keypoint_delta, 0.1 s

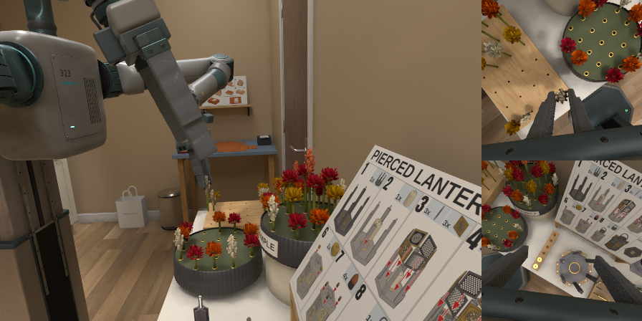R -71 58 394, 35 93 14, 37 0 -93, 128. L -127 277 899, 19 98 -9, -49 1 -87, 25. Base. Camera 475, -1 23 97, 100 5 0

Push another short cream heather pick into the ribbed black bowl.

R500500500499500500500500500 L496503444504500506496500492 B500500500
